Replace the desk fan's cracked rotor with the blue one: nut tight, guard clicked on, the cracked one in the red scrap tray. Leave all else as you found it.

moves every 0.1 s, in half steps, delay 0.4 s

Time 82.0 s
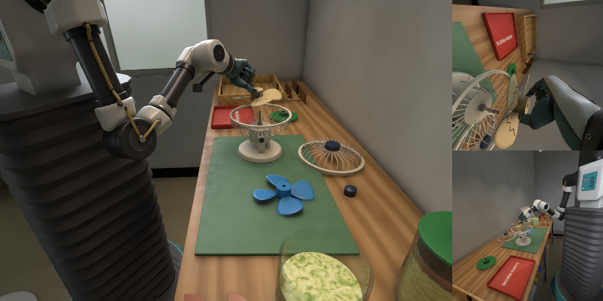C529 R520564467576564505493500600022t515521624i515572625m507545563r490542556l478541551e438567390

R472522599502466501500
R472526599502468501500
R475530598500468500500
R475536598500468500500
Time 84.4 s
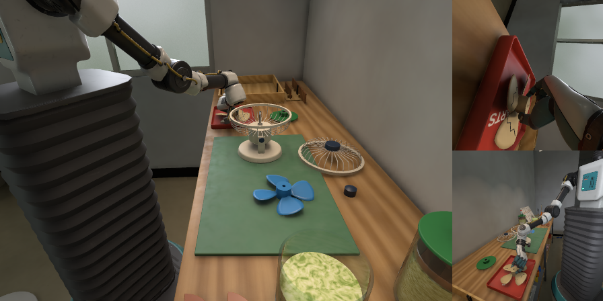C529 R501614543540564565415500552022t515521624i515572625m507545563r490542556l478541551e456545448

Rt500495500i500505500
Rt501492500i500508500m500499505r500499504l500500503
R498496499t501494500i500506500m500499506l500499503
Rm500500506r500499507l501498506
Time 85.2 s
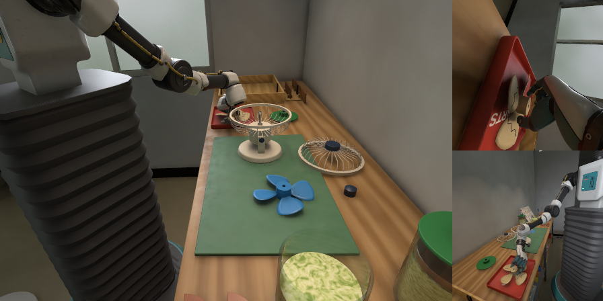C529 R501614543539564566414500551035t515513624i515581625m507544567r490541559l478541553e456544449

R495494496
Rl501500501
hold
hold
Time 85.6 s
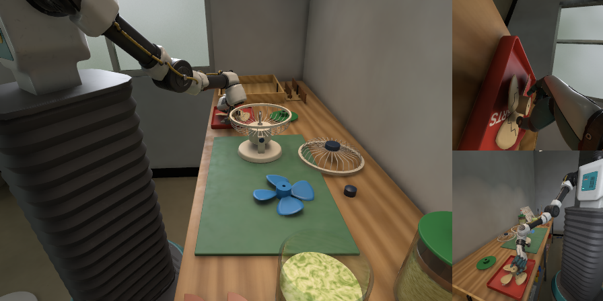C529 R501614543539564566414500551036t515512624i515581625m507543573r490541565l478540558e456544449

R492480490500498500500t500501500i500499500l500499501
R484464477
R485452471500504500500
R495438469500512500500
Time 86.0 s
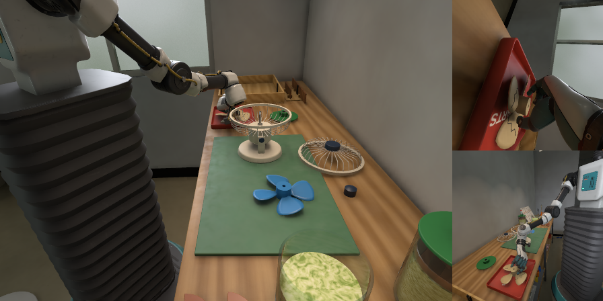C529 R501614543539564566414500551035t515512624i515581625m507543574r490540566l479540559e455546448

R510424463500520500500
R527416455500530500500
R540416441500538500500
R542420427500540500500
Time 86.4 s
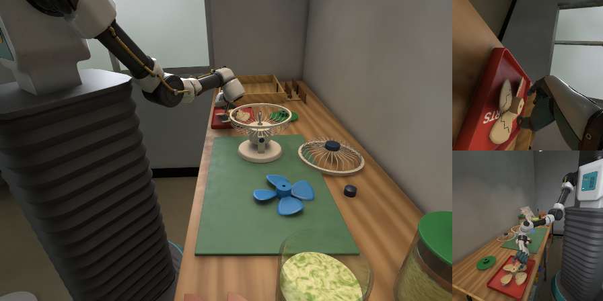C529 R499606538540565565415500552034t515513624i515580625m507543574r490540566l479539560e449553441

R539428415500540500500
R537434409500540500500
R535442404498542499500
R534448401498542499500
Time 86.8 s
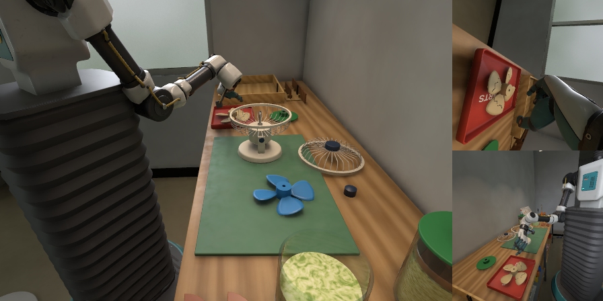C529 R504592529551565556426500568034t515513624i515580625m507543574r490540566l479539560e442560432

R533456399500540500500
R532460396500540500500
R531464395500540500500
R529468394498542499500
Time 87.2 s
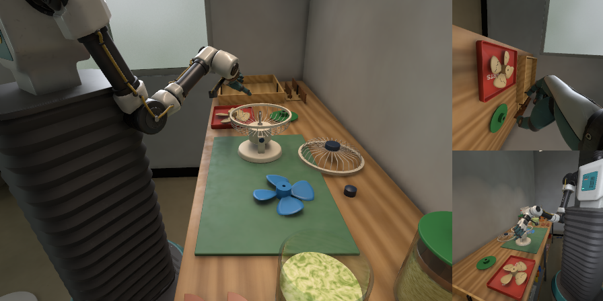C529 R514577506566565536452500588034t515513624i515580625m507543574r490540566l479539560e439565421

R530472391498542499500
R528478392500540500500
R527484389499542502500
R525490388499542502500
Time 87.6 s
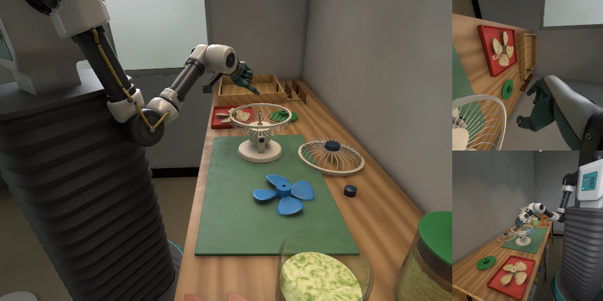C529 R522569483574566516480499598034t515513624i515580625m507543574r490540566l479539560e439567406

R523496387500542500500
R521504387500542500500
R518512389500540500500
R514522388498542499500
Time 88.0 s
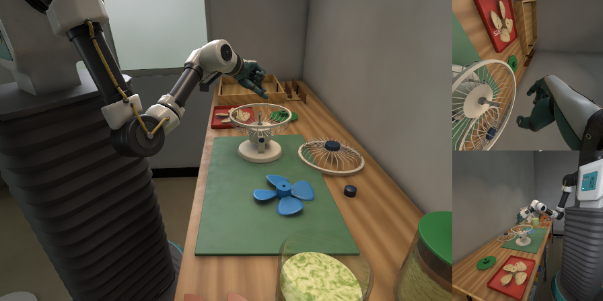C529 R528565459574566493509500600034t515513624i515580625m507543574r490540566l479539560e444564386

R510534392499542502500
R506546397499542502500
R501562408500542500500
R494578418500542500500
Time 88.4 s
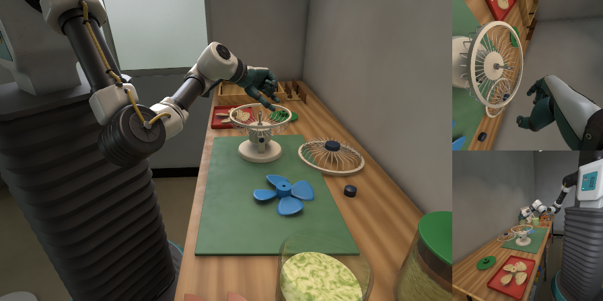C529 R532567437570567475534499594034t515513624i515580625m507543574r490540566l479539560e452551360

R485586438500540500500
R480588458500536500500
R480578477500530500500
R483562488500524500500
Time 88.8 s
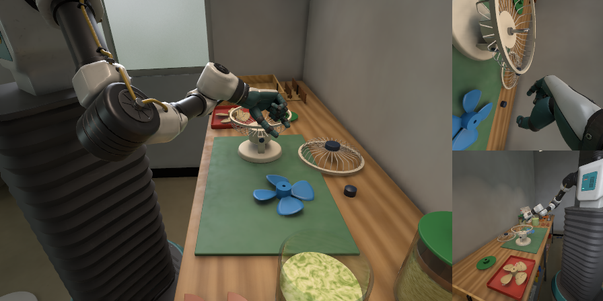C529 R533579412558567453563500577034t515513624i515580625m507543574r490540566l479539560e455538345

R491540496500514500500
R496516500
hold
hold
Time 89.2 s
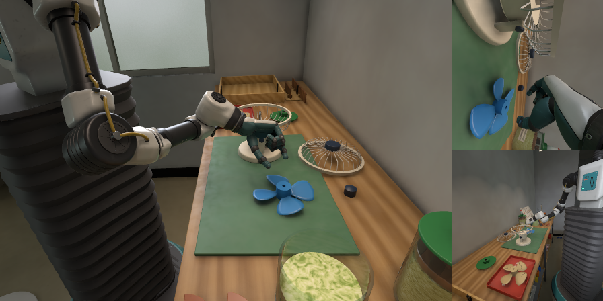C529 R528596402544567441580500560034t515513624i515580625m507543574r490540566l479539560e440552353

hold
hold
hold
hold
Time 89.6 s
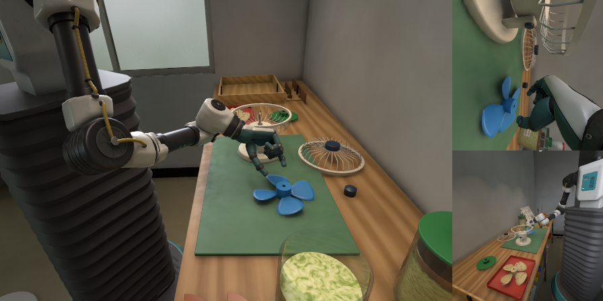C529 R528600402542567439583499556034t515513624i515580625m507543574r490540566l479539560e437555357

hold
hold
R502498505
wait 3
R507514494499502502500
R513530486
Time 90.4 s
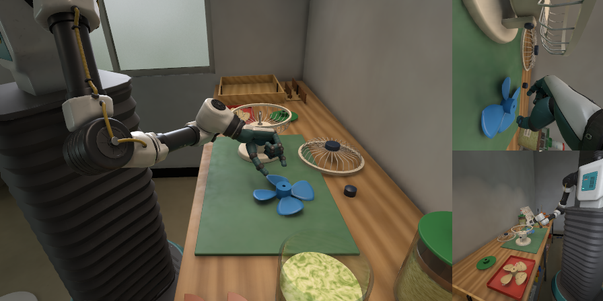C529 R528600402542567439583500556034t515513624i515580625m507543574r490540566l479539560e437555357

R516534483
R514530484
R511524485
R509522484
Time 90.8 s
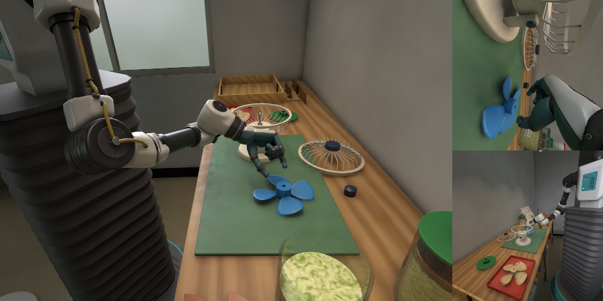C529 R529602401541568439583500556034t515513624i515580625m507543574r490540566l479539560e437555358

R509518486
R507514490
R504506495
hold
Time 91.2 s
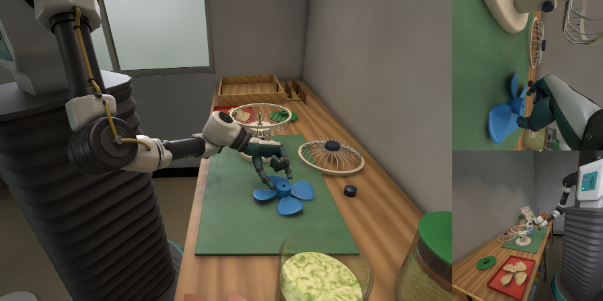C529 R532609397541568439583500556034t515513624i515580625m507543574r490540566l479539560e438555358

R501498503
hold
hold
hold
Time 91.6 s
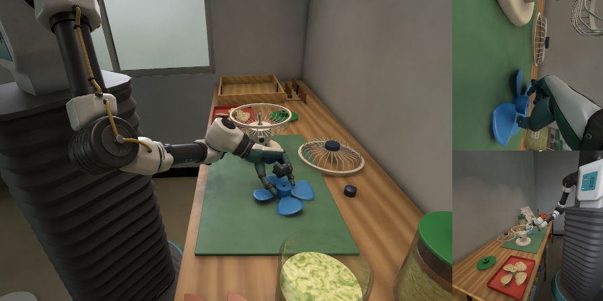C529 R533612395541568439583500556034t515513624i515580625m507543574r490540566l479539560e439555358

Rt500505500i500495500
hold
Ri500495500
Rt500504500i500495500
hold
Rt500504500i500496500
Rt500504500i500495500
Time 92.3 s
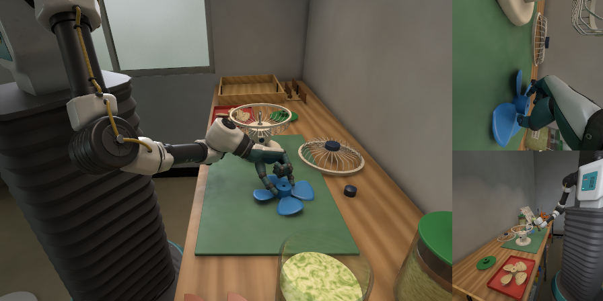C529 R533612395541568439583500556029t515517624i515577625m507543574r490540566l479539560e439555358

Ri501496499
Rt501511498i502489498m500500498r500500498l500501498
Rt501518496i502482496m500500497r500500497l501500497
R499486502t501519495i502482495m500500497l501500497
R499468502t501521495i502480495m500500497r500500497l501500497
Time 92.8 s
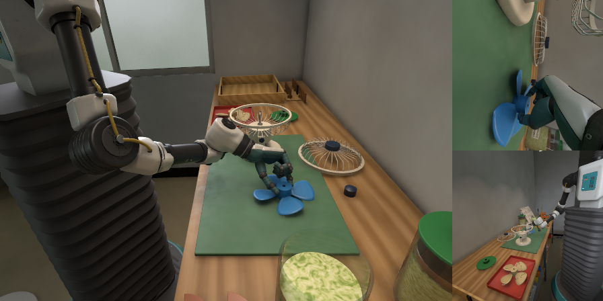C529 R533612395541568439583500556023t515520624i515572625m507543574r490540566l479539560e439555358

R506444505498496499500m500500497r500500497
R516424509500490500500i503480495m500500497l500500498
R525412514500484500500t502521495m500500497r499500497l500500498
R531402523500478500500
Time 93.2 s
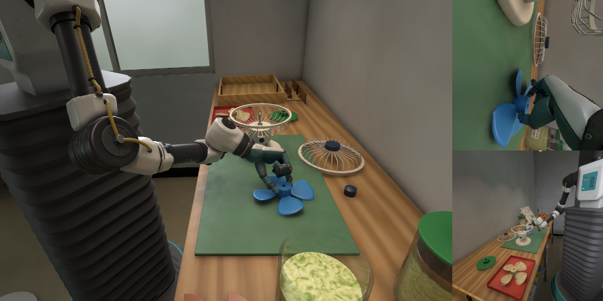C529 R533611395541568439583500556021t515521624i515571625m507543571r491540563l479539557e439554357

R529402538500476500500m500500497r500501497l500501498
R526406549500478500500
R519414559498478499500
R513420572498476499500m500501498r499501499l500501499
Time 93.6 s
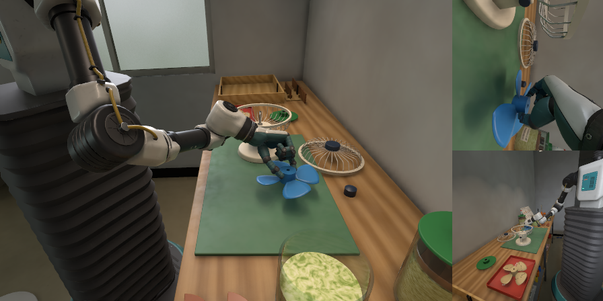C529 R536597396545568442579500561021t515521624i515570625m507543567r490540560l479539554e447546349

R507430580500478500500
R503436589500478500500
R494450594500478500500m500501499r500501499l500501499
R485460601500476500500
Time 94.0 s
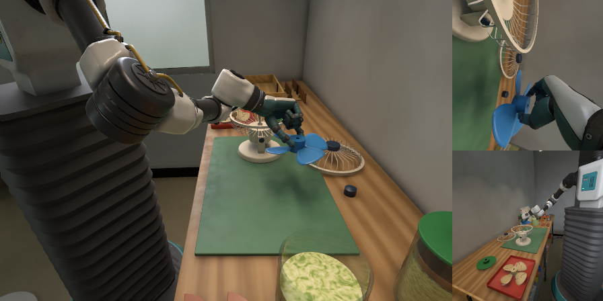C529 R542578406555567450567500574021t515521624i515570625m507543565r491541558l479540552e465527342

R477472602500476500500
R468482602498476499500
R457494599499476497500
R447506592501476498500
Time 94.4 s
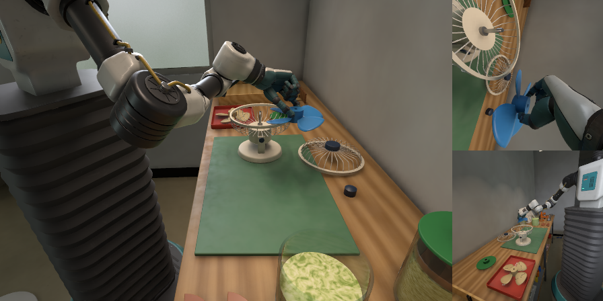C529 R543565424562568460555500584021t515521624i515570625m507545563r490542557l478541552e465539353

R439518571500476500500
R434528547500478500500
R445530523500484500500
R463530509500490500500
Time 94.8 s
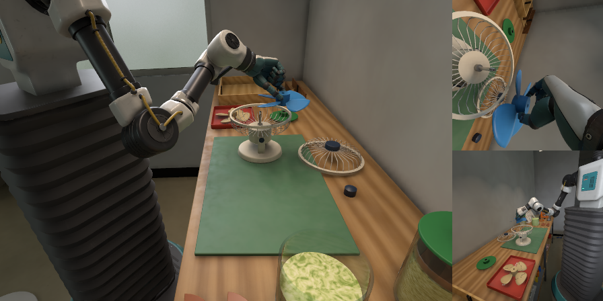C529 R537562445568567470539501592022t515521624i515570625m507545562r490542556l478542551e453560380

R481520502
R491510500
R497500501
hold
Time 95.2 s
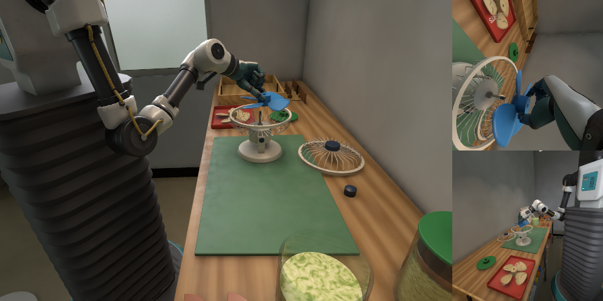C529 R525567456571567481525501597022t515521624i515570625m507545562r490542556l478542551e437567392

hold
hold
hold
hold
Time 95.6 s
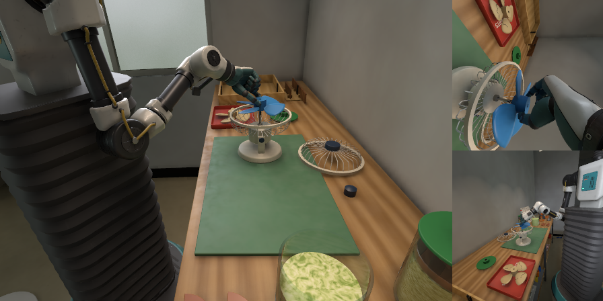C529 R523570457572567482524500597022t515521624i515570625m507545562r490542556l478542551e433568391

R497500501
R498504499501500503500
R496506498
R497508501502500501500
R497508501
R499508502
R499508502
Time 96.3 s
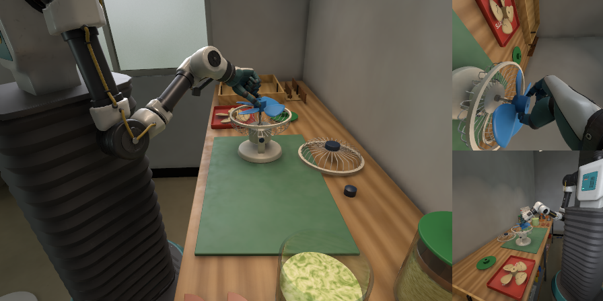C529 R523571456571568482524500597022t515521624i515570625m507545562r490542556l478542551e433567391

R497510501
R497508501
R497508501
R497508501
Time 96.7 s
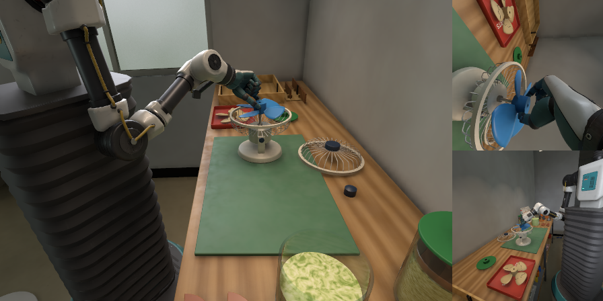C529 R523573456571568483524499597021t515521624i515570625m507545562r490542556l478542551e433567389

R497508501t503520495r500501499
R497508501
R497510501
R497510501
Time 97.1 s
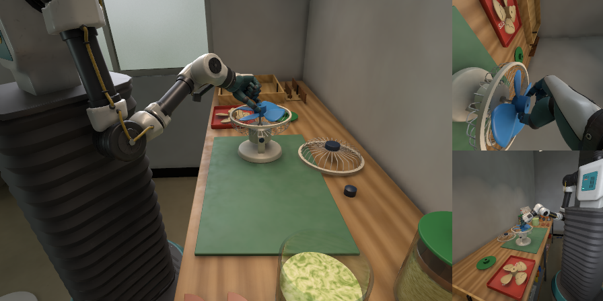C529 R523576456571568483524500597021t515522624i515571625m507545562r490542556l478542551e432567389

R497508501
R497508501
R497508501
R497508501
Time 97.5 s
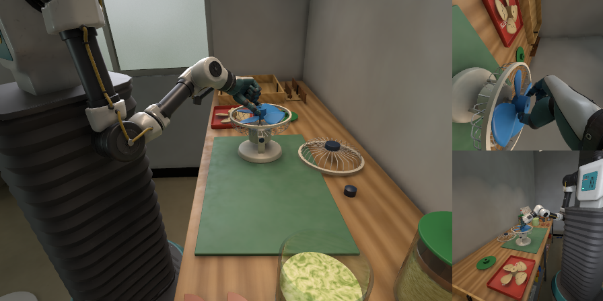C529 R523578456571568483524500597021t516522624i515571625m507545562r490543556l478542551e431567389

R497506501
R497506501
R496508500
R496508500
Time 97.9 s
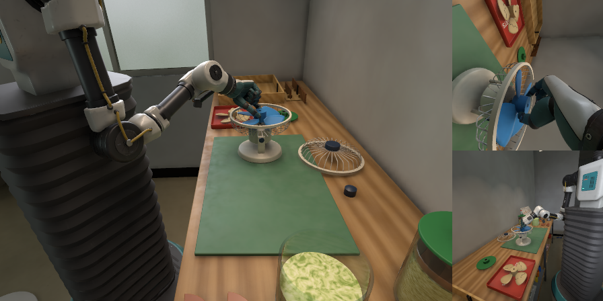C529 R523581456571568483524500597021t516522624i515571625m507545562r490543555l478542551e430568389

R497508501
R497506501
hold
hold
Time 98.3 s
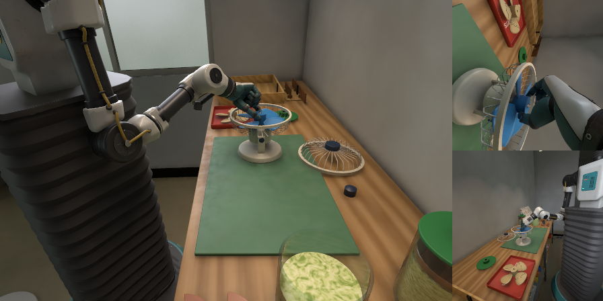C529 R523583456571568483524500597021t516522624i515571625m507545562r490543555l478542551e430568388

R497500501t502515497i502484496
R497500501500498500500t501505499i501495499
Rt500499500i500501500
Rt500497500i500503500
Rt500495500i500504500
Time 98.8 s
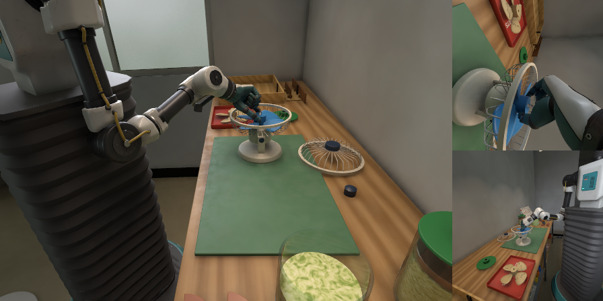C529 R523584456571568483524500597021t515522624i515571625m507545562r490543555l478542551e429568388

Rt501490500i501510500m500499505r500498504l500498504
Rt500493500i500508500m500498507r500499503l500499503
Ri500504500m500499508r500498506l501498506
Rm500500506l501500503
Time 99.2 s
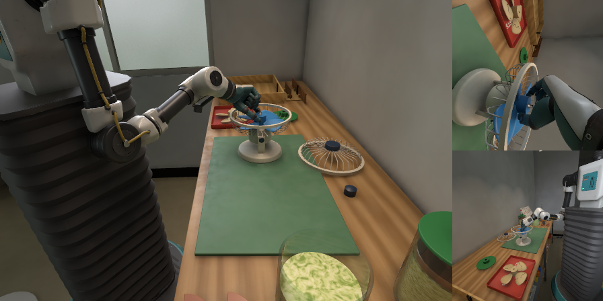C529 R523584456571568484523499597025t515519624i515574626m507545562r490543555l478542551e429568388

R490486502m499500505l500500503
R475466506r500500502l500500502
R468448507499502502500t500501500r500500502
R469434505501510507500r500500502
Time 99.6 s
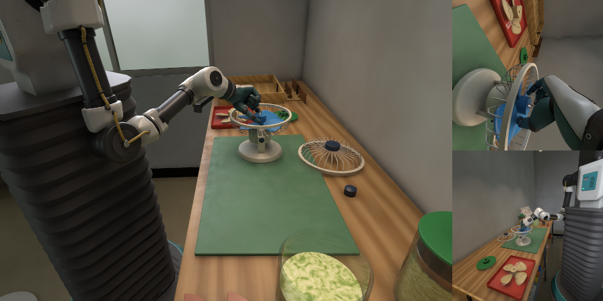C529 R523584456571568484523499597036t515512624i515582626m507543570r490541561l478540556e429568388

R495434487503520512500r500500502l501500501
R535444457505532518500r500500502
R568468432508540521500l500499501
R585492420511544523500
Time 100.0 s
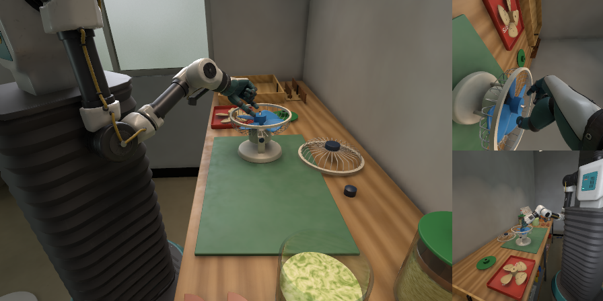C529 R518577457570569483524500597036t515512624i515581626m506543574r490540564l478540558e426568391

R587510421514544522500
R586520423514546522500
R583526426518544519500
R584530427518544517500
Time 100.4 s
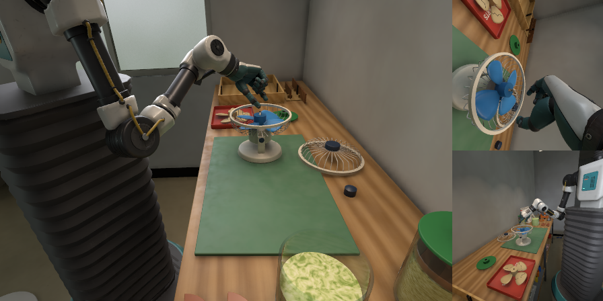C529 R526568446555578472546500589035t515512624i515581626m506543574r490540566l479539559e441565386

R584534427519544515500
R583540426522544514500
R582546428523544513500
R580548427524544511500
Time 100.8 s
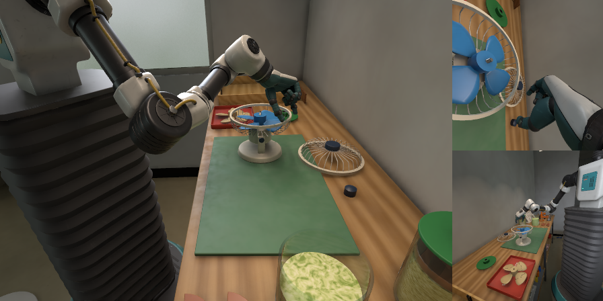C529 R544574429532589467572500569035t515512624i515581626m506543574r490540566l478539560e464548366

R576554429523544508500
R575558433523542506500
R565564440524540505500
R555566448522538501500
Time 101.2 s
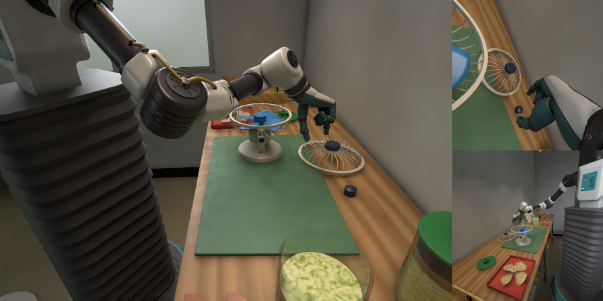C529 R561584414511596475591500542035t515512624i515581626m506543574r490540566l478539560e474536360

R539562463518532499500
R523554480513524500500
R508536493507514499500
R499518502503506499500
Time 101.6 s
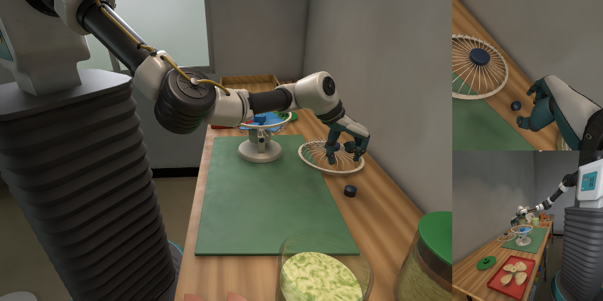C529 R576597400500600491599501513035t515512624i515581626m506543574r490540566l478539560e477538367

hold
hold
hold
hold
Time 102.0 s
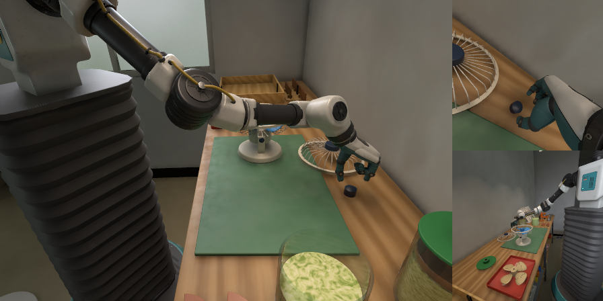C529 R581607395499600500600501497035t515512624i515581626m506543574r490540566l478539560e479541378

hold
R495494502
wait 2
R496496500
hold
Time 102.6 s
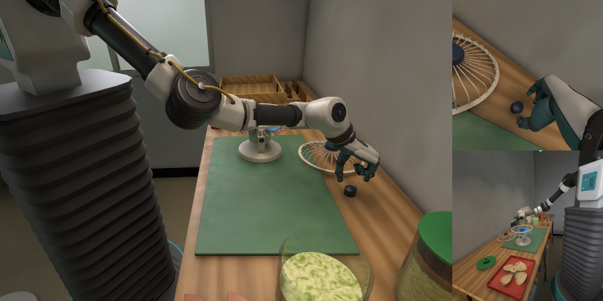C529 R581608396500600500600500497035t515512624i515581626m506543574r490540566l478539560e479542378

hold
Rt500499500i500501500m500500501
Rt500494501i502507501m500501512
Rt500485501i505516501m499512533
